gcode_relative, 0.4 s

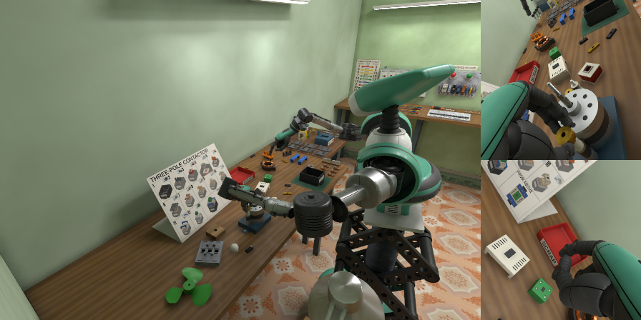R 492 -168 999, 0 -1 -100, 94 34 0, 0, tips 33 78 94, 29 110 121, 5 40 64, -10 37 58, -22 37 55. L 507 233 919, -4 -18 -98, -17 97 -17, 16, tips 14 -31 124, 24 -61 125, 6 -62 125, -10 -42 56, -22 -42 51. Base. Camera 112 1028 1578, 42 -79 -44, -89 -45 -4

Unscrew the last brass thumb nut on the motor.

T2 G91 G1 X-0.7 Y-0.1 Z-1.0 A3.5 B6.3 C36.9 S0.5
